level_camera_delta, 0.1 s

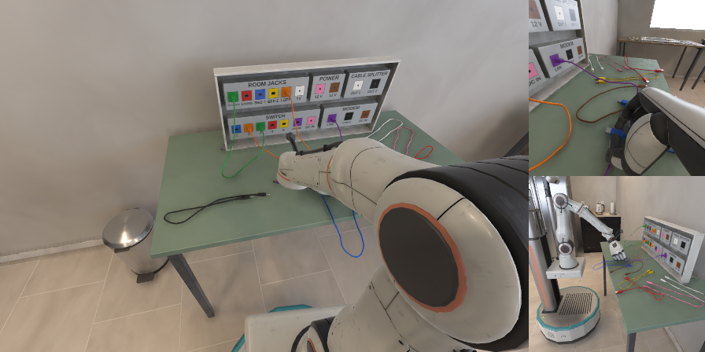R 189 577 570, -7 85 52, 99 0 13, 0, tips 26 50 154, 26 80 156, 9 62 93, -14 58 83, -30 58 75. Base. Camera 583, 0 70 72, 100 0 0

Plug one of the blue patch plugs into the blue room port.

R500483499t501517492i503483491m500501496r499501497l500501498 B500500500
